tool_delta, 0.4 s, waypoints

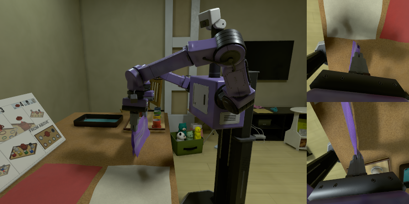R -47 259 861, 1 100 -6, -98 2 17, 2. L -81 259 665, -7 99 -9, -98 -6 17, 2. Base. Camera 410, 0 22 98, 100 1 0

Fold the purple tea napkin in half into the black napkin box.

R532538479501513522498 L528576485484517519499 B500500500
